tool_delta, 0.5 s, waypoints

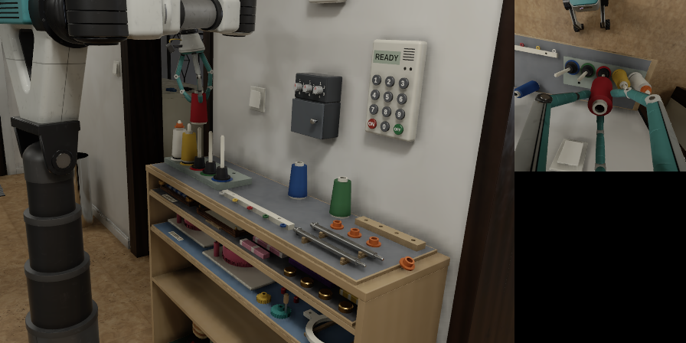R -183 209 1545, 13 99 4, -28 0 96, 42, tips 0 -27 199, 25 15 199, -23 13 199. Base. Camera 477, 1 28 96, 100 -3 0

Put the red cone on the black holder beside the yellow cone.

R509500578500500500486t500514496i477488493m522488493 B500500500
